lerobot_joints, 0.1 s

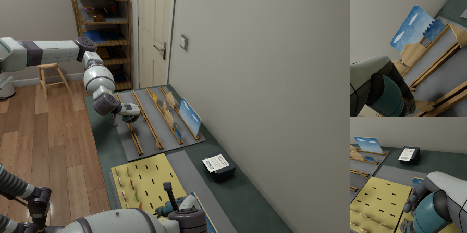R joints 133 49 -132 80 -33 55 172, 748 -278 229, -53 39 -76, 82 46 -34, 19, tips 21 38 153, 30 78 154, 6 78 154. L joints 92 57 -94 127 25 -106 88, 600 316 102, -4 41 -91, -89 -42 -15, 0, tips 22 -46 153, 25 -66 155, 9 -54 86. Torso joints 483. Base. Camera 685 -618 881, 13 77 -62, 99 -10 9
{"right_j1.pos": 132.9, "right_j2.pos": 49.3, "right_j3.pos": -131.5, "right_j4.pos": 79.9, "right_j5.pos": -32.7, "right_j6.pos": 55.2, "right_j7.pos": 172.1, "right_grip.pos": 16, "right_thumb_x.pos": 21.4, "right_thumb_y.pos": 38.1, "right_thumb_z.pos": 153.1, "right_index_x.pos": 29.7, "right_index_y.pos": 78.1, "right_index_z.pos": 154.4, "right_middle_x.pos": 6.0, "right_middle_y.pos": 77.9, "right_middle_z.pos": 154.3, "left_j1.pos": 92.1, "left_j2.pos": 57.1, "left_j3.pos": -93.7, "left_j4.pos": 126.6, "left_j5.pos": 24.9, "left_j6.pos": -106.2, "left_j7.pos": 88.3, "left_grip.pos": 0, "left_thumb_x.pos": 21.5, "left_thumb_y.pos": -46.0, "left_thumb_z.pos": 152.7, "left_index_x.pos": 24.8, "left_index_y.pos": -66.2, "left_index_z.pos": 155.0, "left_middle_x.pos": 8.9, "left_middle_y.pos": -54.1, "left_middle_z.pos": 86.4, "t1.pos": 482.7, "forward.pos": 0.0, "left.pos": 0.0, "turn_left.pos": 0.0}

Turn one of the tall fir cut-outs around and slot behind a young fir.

{"right_j1.pos": 132.8, "right_j2.pos": 49.3, "right_j3.pos": -131.5, "right_j4.pos": 79.9, "right_j5.pos": -32.7, "right_j6.pos": 55.2, "right_j7.pos": 172.0, "right_grip.pos": 16, "right_thumb_x.pos": 21.5, "right_thumb_y.pos": 38.3, "right_thumb_z.pos": 153.7, "right_index_x.pos": 29.7, "right_index_y.pos": 77.8, "right_index_z.pos": 154.1, "right_middle_x.pos": 6.0, "right_middle_y.pos": 78.3, "right_middle_z.pos": 155.0, "left_j1.pos": 95.1, "left_j2.pos": 58.5, "left_j3.pos": -92.6, "left_j4.pos": 129.1, "left_j5.pos": 26.9, "left_j6.pos": -104.4, "left_j7.pos": 83.2, "left_grip.pos": 0, "left_thumb_x.pos": 22.5, "left_thumb_y.pos": -55.0, "left_thumb_z.pos": 150.7, "left_index_x.pos": 26.0, "left_index_y.pos": -57.0, "left_index_z.pos": 151.7, "left_middle_x.pos": 8.9, "left_middle_y.pos": -54.1, "left_middle_z.pos": 82.4, "t1.pos": 483.1, "forward.pos": 0.0, "left.pos": -0.1, "turn_left.pos": 0.0}
